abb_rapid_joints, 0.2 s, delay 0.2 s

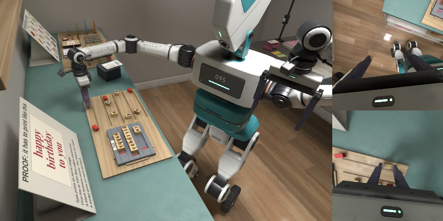R joints 90 73 -85 70 -91 94 16, 455 -570 53, 0 0 -100, -34 -94 0, 41. L joints 153 57 -103 110 -42 115 -120, 280 265 335, 0 0 -100, 0 -100 0, 128. Torso joints 263. Base. Camera 928 330 779, -61 -48 -63, -64 76 5
T_ROB_R: MoveAbsJ [90.0,73.4,-85.2,69.9,-91.5,94.4,16.4], vmax, fine, tool0;
T_ROB_R: g_MoveTo 40.8;
T_ROB_L: MoveAbsJ [153.4,56.6,-102.8,109.8,-41.8,115.1,-119.5], vmax, fine, tool0;
T_ROB_L: g_MoveTo 128.0;
Set_torso [263.1];
Set_base [0.0,0.0,0.0];

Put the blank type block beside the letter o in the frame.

T_ROB_R: MoveAbsJ [87.9,73.6,-85.6,70.2,-91.2,91.9,17.0], vmax, fine, tool0;
T_ROB_R: g_MoveTo 0.8;
T_ROB_L: MoveAbsJ [153.4,56.7,-102.8,109.8,-41.8,115.1,-119.5], vmax, fine, tool0;
Set_base [-0.2,0.0,0.0];
